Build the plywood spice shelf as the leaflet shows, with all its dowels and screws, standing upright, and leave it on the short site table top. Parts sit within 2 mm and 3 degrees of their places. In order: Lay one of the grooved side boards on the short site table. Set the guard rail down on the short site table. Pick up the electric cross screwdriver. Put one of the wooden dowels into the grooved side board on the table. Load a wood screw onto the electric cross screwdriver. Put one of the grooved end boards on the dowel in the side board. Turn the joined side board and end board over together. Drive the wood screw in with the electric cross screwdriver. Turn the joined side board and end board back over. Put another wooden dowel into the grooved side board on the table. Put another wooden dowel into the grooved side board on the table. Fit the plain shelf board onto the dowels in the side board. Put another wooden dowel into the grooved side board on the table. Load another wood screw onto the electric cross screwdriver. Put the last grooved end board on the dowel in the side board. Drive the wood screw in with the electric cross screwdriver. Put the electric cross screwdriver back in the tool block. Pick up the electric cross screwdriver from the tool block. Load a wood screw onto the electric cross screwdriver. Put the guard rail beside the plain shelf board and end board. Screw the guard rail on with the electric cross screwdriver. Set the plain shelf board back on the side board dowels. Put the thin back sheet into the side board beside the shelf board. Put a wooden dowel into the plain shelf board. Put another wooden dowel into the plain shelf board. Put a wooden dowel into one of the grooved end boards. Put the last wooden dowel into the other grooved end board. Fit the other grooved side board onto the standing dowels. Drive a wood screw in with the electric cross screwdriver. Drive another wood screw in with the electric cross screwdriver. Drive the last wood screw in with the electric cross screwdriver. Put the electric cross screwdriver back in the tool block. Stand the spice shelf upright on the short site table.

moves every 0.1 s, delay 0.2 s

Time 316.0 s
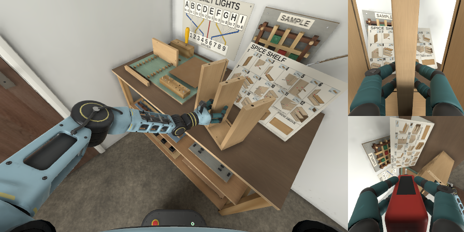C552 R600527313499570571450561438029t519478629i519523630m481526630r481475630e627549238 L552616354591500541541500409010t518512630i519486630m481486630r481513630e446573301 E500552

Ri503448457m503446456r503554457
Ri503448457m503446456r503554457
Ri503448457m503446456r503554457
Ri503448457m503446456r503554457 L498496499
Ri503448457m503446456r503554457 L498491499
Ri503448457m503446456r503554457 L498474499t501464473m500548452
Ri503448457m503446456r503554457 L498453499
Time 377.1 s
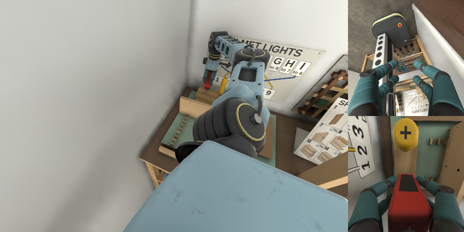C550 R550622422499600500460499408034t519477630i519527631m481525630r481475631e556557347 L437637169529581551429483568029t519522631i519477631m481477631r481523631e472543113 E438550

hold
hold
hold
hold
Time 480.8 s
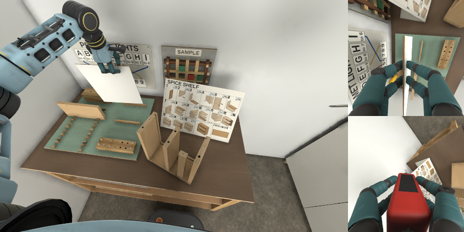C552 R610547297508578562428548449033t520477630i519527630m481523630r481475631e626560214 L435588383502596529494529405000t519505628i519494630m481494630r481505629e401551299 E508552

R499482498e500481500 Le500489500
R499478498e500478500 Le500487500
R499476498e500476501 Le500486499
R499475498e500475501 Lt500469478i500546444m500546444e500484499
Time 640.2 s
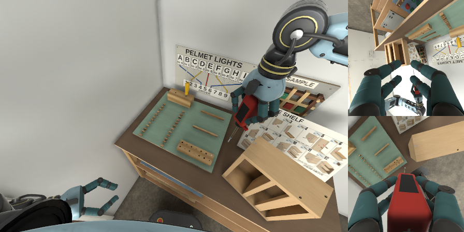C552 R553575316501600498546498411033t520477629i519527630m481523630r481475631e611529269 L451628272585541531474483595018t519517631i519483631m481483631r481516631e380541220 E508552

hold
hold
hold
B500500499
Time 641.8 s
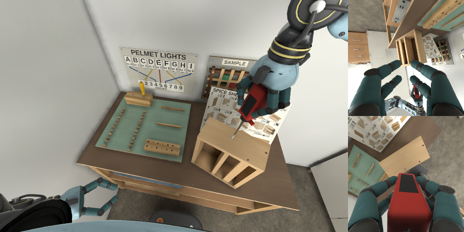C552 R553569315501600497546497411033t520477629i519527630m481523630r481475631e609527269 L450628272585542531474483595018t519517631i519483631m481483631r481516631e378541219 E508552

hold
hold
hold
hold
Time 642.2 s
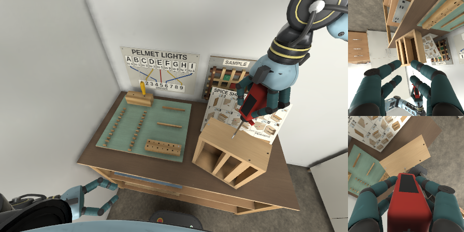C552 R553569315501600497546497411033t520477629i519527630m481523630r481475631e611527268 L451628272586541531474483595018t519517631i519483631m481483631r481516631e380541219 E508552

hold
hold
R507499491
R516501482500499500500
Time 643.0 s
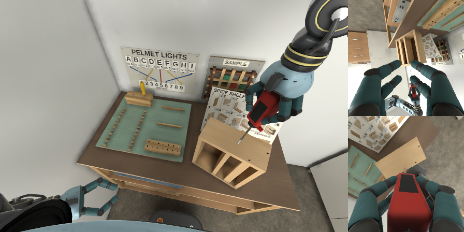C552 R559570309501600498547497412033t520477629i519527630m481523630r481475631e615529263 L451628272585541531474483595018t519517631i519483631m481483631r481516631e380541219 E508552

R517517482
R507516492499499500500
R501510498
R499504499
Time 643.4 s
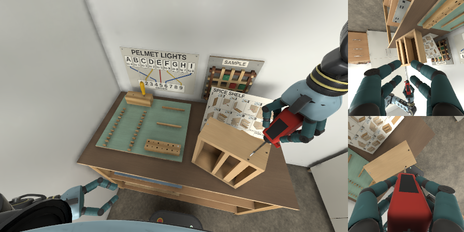C552 R568575300501600498549498413033t520477629i519527630m481523630r481475631e622535252 L450628272585542531474483595018t519517631i519483631m481483631r481516631e379541220 E508552

hold
hold
hold
hold
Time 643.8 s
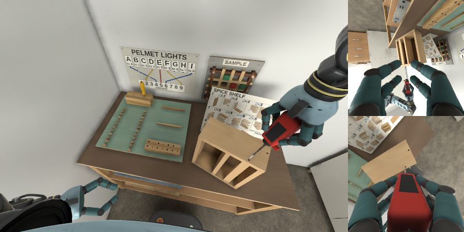C552 R568577300501600497549497413033t520477629i519527630m481523630r481475631e623536251 L451628272585541531474483595018t519517631i519483631m481483631r481516631e379541219 E508552

R500501498
R500503498
R500506498
R501507498
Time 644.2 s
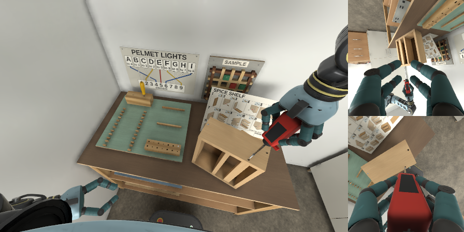C552 R568577300501600497549497413033t520477629i519527630m481523630r481475631e623536251 L450628272585542531474483595018t519517631i519483631m481483631r481516631e379541220 E508552

R501507498
R500507498
R500507498
R500508498
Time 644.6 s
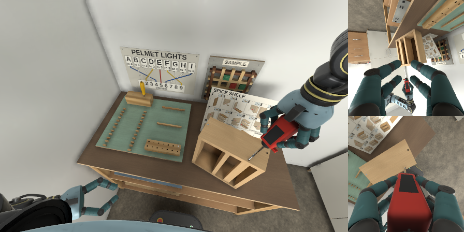C552 R569580300501600497549497413033t520477629i519527630m481523630r481475631e624538250 L451628272585542531474483595018t519517631i519483631m481483631r481516631e379541220 E508552

R500506499
R499505499
hold
hold
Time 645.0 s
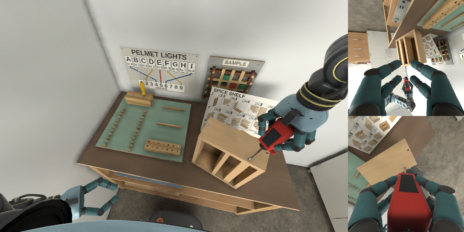C552 R569583300501600497549497413033t520477629i519527630m481523630r481475631e624539250 L451628272585542531474483595018t519517631i519483631m481483631r481516631e379541220 E508552

hold
hold
R500500498
R500502498
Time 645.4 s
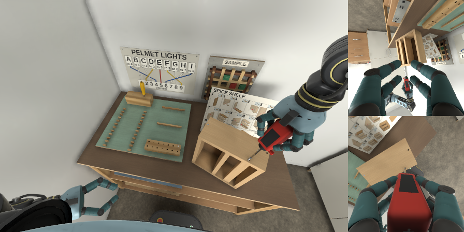C552 R568584300501600497549497413033t520477629i519527630m481523630r481475631e624539250 L451628272585542531474483595018t519517631i519483631m481483631r481516631e379541220 E508552

R500504498
R501505499
R501506499
R500507498
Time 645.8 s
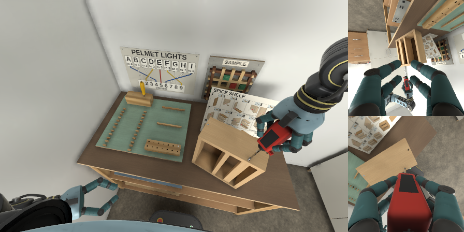C552 R568585300501600497549497413033t520477629i519527630m481523630r481475631e624539250 L451628272585542531474483595018t519517631i519483631m481483631r481516631e379541220 E508552

hold
R501505499499500500500
hold
hold
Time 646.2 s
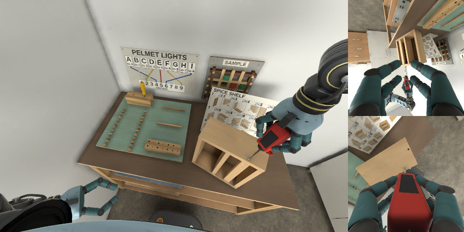C552 R569585300501600498549498413033t520477629i519527630m481523630r481475631e625540251 L451628272585541531474483595018t519517631i519483631m481483631r481516631e380542220 E508552

hold
R501505499
hold
hold
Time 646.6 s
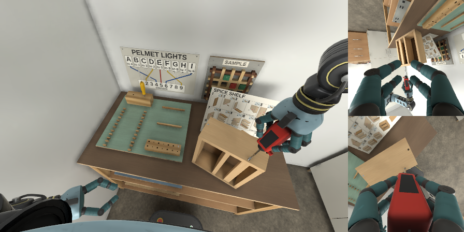C552 R569586300501600497549497413033t520477629i519527630m481523630r481475631e625540250 L451628272585541531474483595018t519517631i519483631m481483631r481516631e380541220 E508552

hold
R501505499
hold
hold
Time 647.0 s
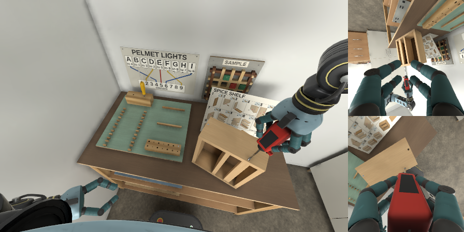C552 R569586300501600497549497413033t520477629i519527630m481523630r481475631e625540250 L451628272585541531474483595018t519517631i519483631m481483631r481516631e380541220 E508552

hold
hold
R501506499
R501507499
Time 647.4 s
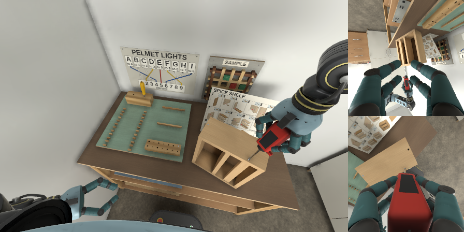C552 R569586300501600498549497413033t520477629i519527630m481523630r481475631e625540250 L451628272585541531474483595018t519517631i519483631m481483631r481516631e380541220 E508552

hold
R502507499
hold
R502507499
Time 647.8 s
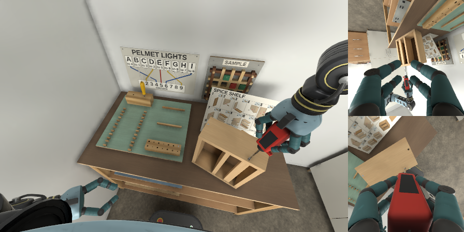C552 R569586300501600498549497413033t520477629i519527630m481523630r481475631e625540251 L451628272585541531474483595018t519517631i519483631m481483631r481516631e380541220 E508552

R502508499
hold
hold
hold
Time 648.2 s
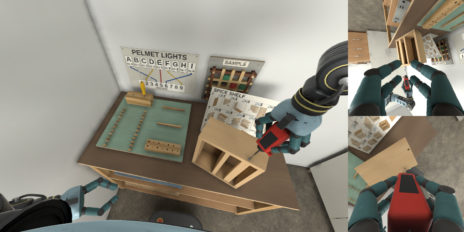C552 R569587300501600498550498413033t520477629i519527630m481523630r481475631e625540250 L451628272585541531474483595018t519517631i519483631m481483631r481516631e380541220 E508552

hold
R501507500
R501508500
hold
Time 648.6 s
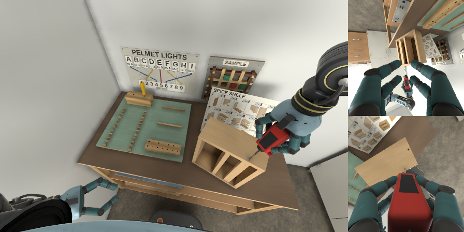C552 R569587300501600498550498413033t520477629i519527630m481523630r481475631e625540250 L451628272585541531474483595018t519517631i519483631m481483631r481516631e380541220 E508552

hold
hold
R502507499
R502508499
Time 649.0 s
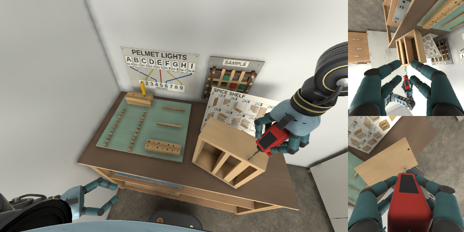C552 R569587300501600498550497413033t520477629i519527630m481523630r481475631e625540251 L451628272585541531474483595018t519517631i519483631m481483631r481516631e380541220 E508552

hold
hold
hold
hold
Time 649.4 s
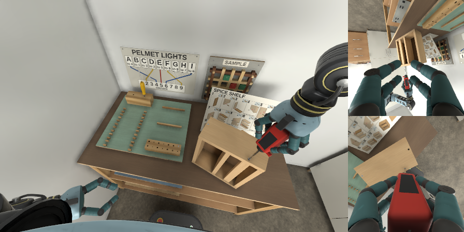C552 R569587300501600498550497413033t520477629i519527630m481523630r481475631e625540250 L451628272585541531474483595018t519517631i519483631m481483631r481516631e380541220 E508552

R502508500
hold
hold
hold
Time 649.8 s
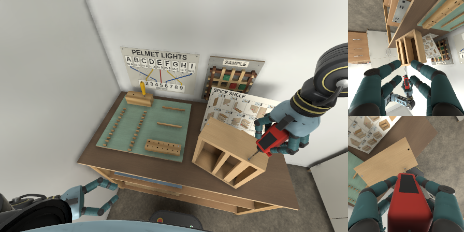C552 R569588300501600498550498413033t520477629i519527630m481523630r481475631e625540250 L451628272585541531474483595018t519517631i519483631m481483631r481516631e380541220 E508552

hold
R502508499
hold
hold
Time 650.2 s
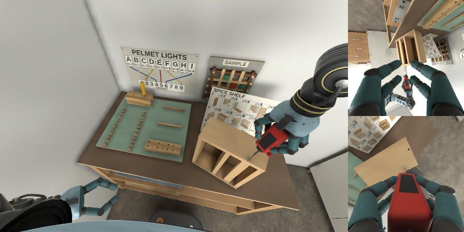C552 R569588300501600498550497413033t520477629i519527630m481523630r481475631e625540250 L451628272585541531474483595018t519517631i519483631m481483631r481516631e380541220 E508552

hold
hold
R501508500
hold
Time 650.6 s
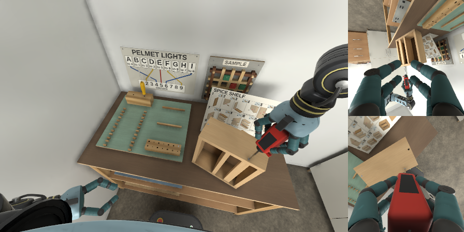C552 R569588300501600498550498413033t520477629i519527630m481523630r481475631e625540250 L451628272585541531474483595018t519517631i519483631m481483631r481516631e380541220 E508552

hold
R502508499
hold
hold
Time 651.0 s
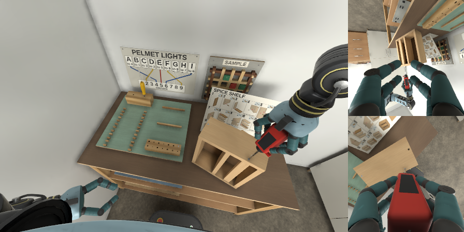C552 R569588300501600498550497413033t520477629i519527630m481523630r481475631e625540251 L451628272585541531474483595018t519517631i519483631m481483631r481516631e380541220 E508552

hold
hold
R502508500
hold
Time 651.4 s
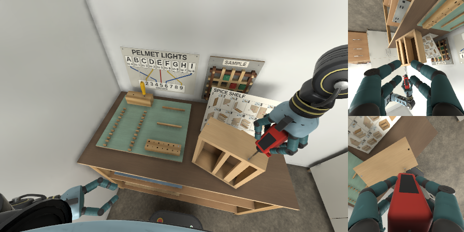C552 R569588300501600498550498413033t520477629i519527630m481523630r481475631e625541250 L451628272585541531474483595018t519517631i519483631m481483631r481516631e380541220 E508552

hold
hold
hold
R502508499
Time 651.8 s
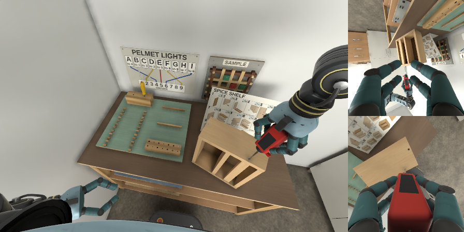C552 R569588300501600498550497413033t520477629i519527630m481524630r481475631e625541251 L451628272585541531474483595018t519517631i519483631m481483631r481516631e380541220 E508552

hold
hold
hold
hold
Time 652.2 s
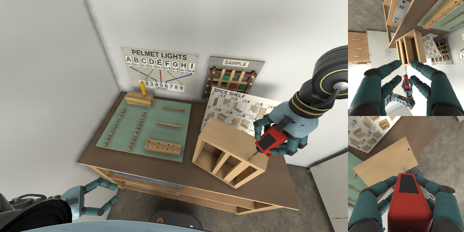C552 R569589300501600498550497414033t520477629i519527630m481524630r481475631e625541250 L451628272585541531474483595018t519517631i519483631m481483631r481516631e380541220 E508552

hold
hold
hold
hold
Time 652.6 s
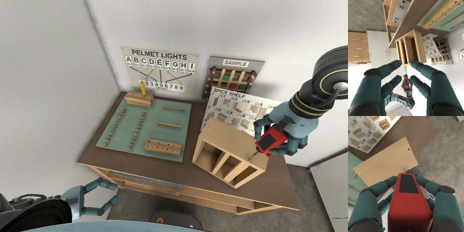C552 R569589300501600498550498414033t520477629i519527630m481524630r481475631e625541250 L451628272585541531474483595018t519517631i519483631m481483631r481516631e380541220 E508552

R502508500
hold
hold
hold
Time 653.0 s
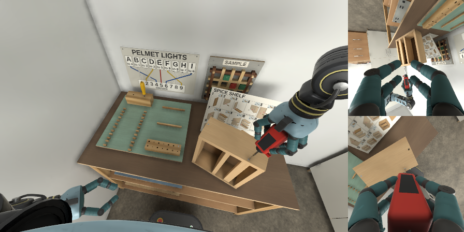C552 R569589300501600498550497414033t520477629i519527630m481524630r481475631e625541250 L451628272585541531474483595018t519517631i519483631m481483631r481516631e380541220 E508552

hold
hold
hold
hold
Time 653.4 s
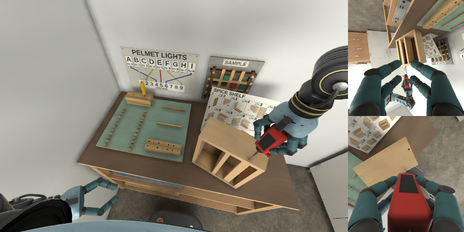C552 R569589300501600498550497414033t520477629i519527630m481524630r481475631e625541251 L451628272585541531474483595018t519517631i519483631m481483631r481516631e380541220 E508552

hold
hold
hold
R502508499
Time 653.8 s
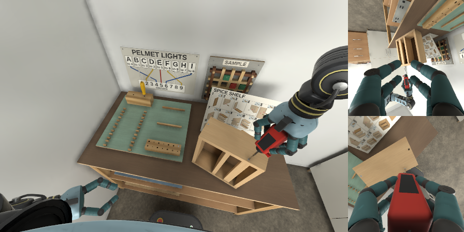C552 R569589300501600498550497414033t520477629i519527630m481524630r481475631e625541251 L451628272585541531474483595018t519517631i519483631m481483631r481516631e380541220 E508552

hold
hold
R502508500
hold
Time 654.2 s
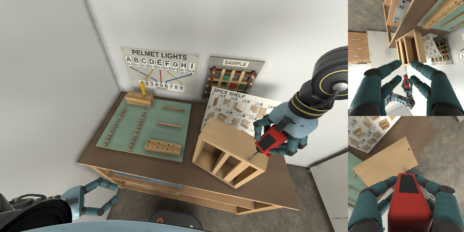C552 R569589300501600498550497414033t520477629i519527630m481524630r481475631e625541250 L451628272585541531474483595018t519517631i519483631m481483631r481516631e380541220 E508552

hold
hold
R502502500
R502495500
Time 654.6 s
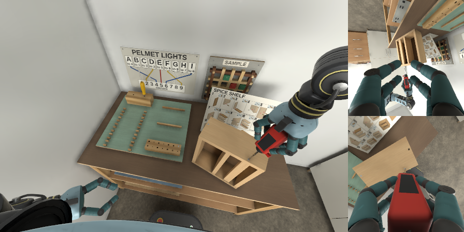C552 R569589300501600498551497414033t520477629i519527630m481524630r481475631e625541251 L451628272585541531474483595018t519517631i519483631m481483631r481516631e380541220 E508552

R502483500
R501472499
R500475498
R499485497
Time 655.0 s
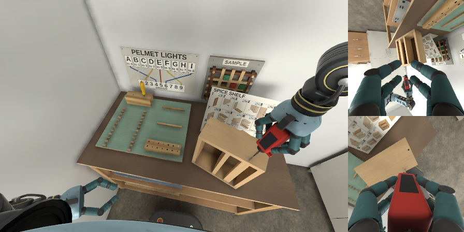C552 R569587299501600497550497413033t520477629i519527630m481523630r481475631e624540250 L451628272585542531474483595018t519517631i519483631m481483631r481516631e379541219 E508552

hold
hold
R500499500
R499498501
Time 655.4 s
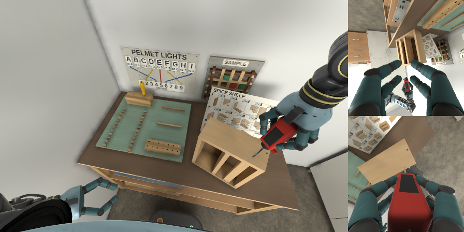C552 R569581299501600497549497413033t520477629i519527630m481523630r481475631e624539250 L451628272585541531474483595018t519517631i519483631m481483631r481516631e380541220 E508552

R495494508502499501500
R489488517504497502500
R481481531507495504500
R474475542509493505500
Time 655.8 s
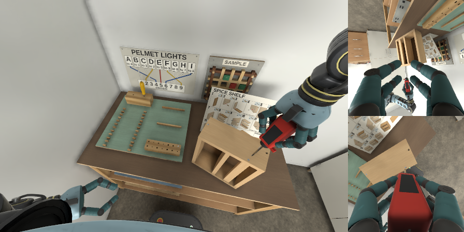C552 R568580301500600498550498413033t520477629i519527630m481523630r481475631e623538251 L450628272585542531474483595018t519517631i519483631m481483631r481516631e379541220 E508552

R470474549511491506500e480484532
R467475553511491505500e477484534
R466484554510491503500e472486537
R464493553509491500500e468490539
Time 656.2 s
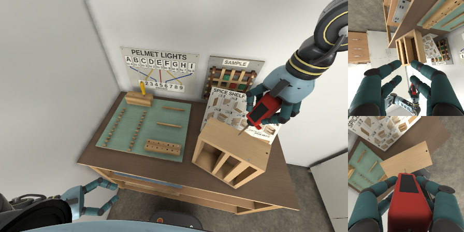C552 R559572316494600507557509418033t520477629i519527630m481523630r481475631e619534260 L451628272585542531474483595018t519517631i519483631m481483631r481516631e379541219 E508552

R463508550508492496500e462493541
R462521547506493493500
R461534540504494491500
R461542533502495491500
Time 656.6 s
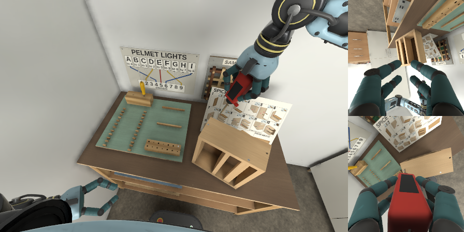C552 R547571334494599515565515425033t520477629i519527630m481523630r481475631e608530274 L451628272585542531474483595018t519517631i519483631m481483631r481516631e379541219 E508552

R462549524501497491500
R464553517499498492500
R466556510498499495500
R467558504497501497500
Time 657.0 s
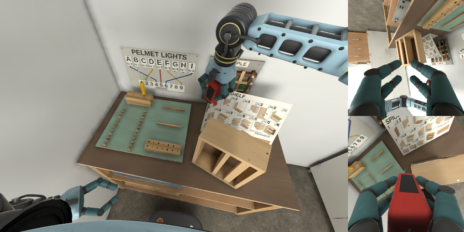C552 R534586346504599516570508429033t520477629i519527630m481523630r481475631e592532287 L451628272585541531474483595018t519517631i519483631m481483631r481516631e380541219 E508552

R469559499496502500500
R470560495495503501500
R471560493494504503500
R471560491493505504500
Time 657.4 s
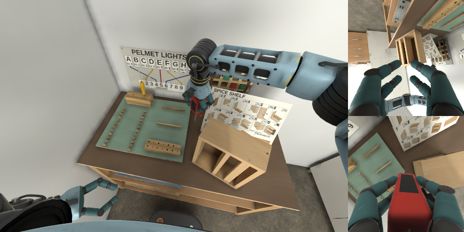C552 R522607348508599510570502428033t520477629i519527630m481523630r481475631e579541294 L451628272585541531474483595018t519517631i519483631m481483631r481516631e380541219 E508552

R472560490493505505500
R473559490494505505500
R478555491495504504500
R485549493
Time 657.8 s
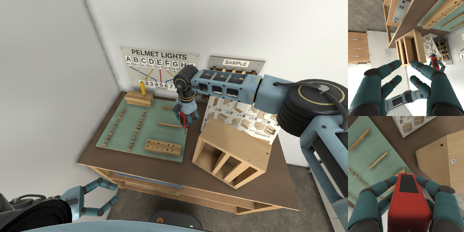C552 R512628345504600501566498425033t520477629i519527630m481523630r481475631e568553297 L451628272585542531474483595018t519517631i519483631m481483631r481516631e380541219 E508552

R492537495498502502500
R497525496500501501500
R500513497
hold
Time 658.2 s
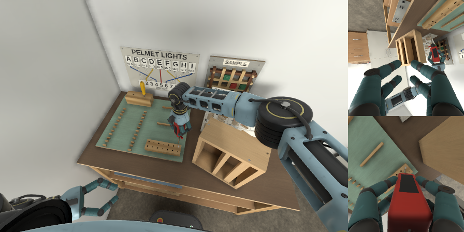C552 R506643344502600497563496423033t520477629i519527630m481523630r481475631e560564296 L451628272585541531474483595018t519517631i519483631m481483631r481516631e380541219 E508552

hold
R501499499
hold
hold
R502500498
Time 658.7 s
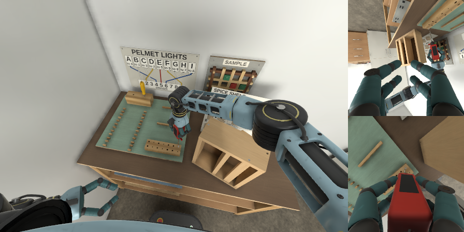C552 R506647343501600497563497422033t520477629i519527630m481523630r481475631e559566296 L451628272585541531474483595018t519517631i519483631m481483631r481516631e380541219 E508552

R502502497
R502505497
R502507497
R502507497
R501505498
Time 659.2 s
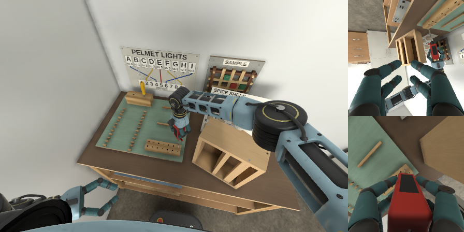C552 R506648343501600497563497422033t520477629i519527630m481523630r481475631e559566296 L451628272585541531474483595018t519517631i519483631m481483631r481516631e380541219 E508552

R501503498
R501503498
hold
hold
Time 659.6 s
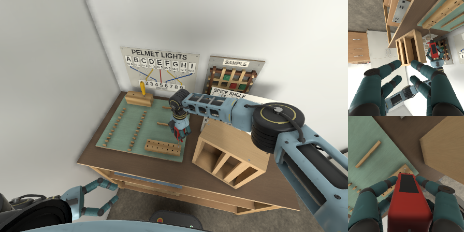C552 R507650343501600497563497422033t520477629i519527630m481523630r481475631e558568296 L451628272585541531474483595018t519517631i519483631m481483631r481516631e380541219 E508552

R501502499
hold
hold
hold
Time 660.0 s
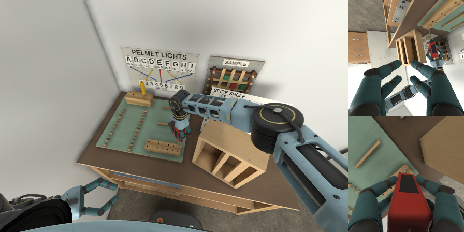C552 R507650343501600497563497422033t520477629i519527630m481523630r481475631e558568296 L451628272585541531474483595018t519517631i519483631m481483631r481516631e380541220 E508552

R501497499
R501493499
R501487499
R501482498
